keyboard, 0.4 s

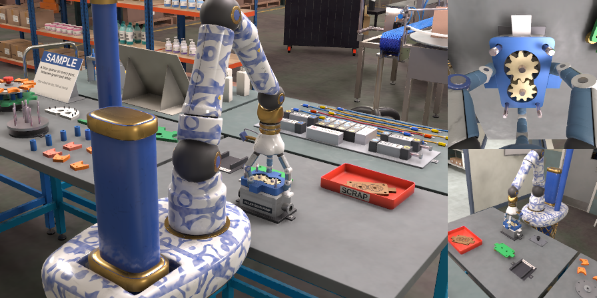R 134 684 1524, 0 100 0, 93 0 37, 94, tips 0 -52 146, 45 25 147, -54 30 147. Base. Camera 784, 0 36 93, 100 -1 0

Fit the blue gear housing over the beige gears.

> f1 x15
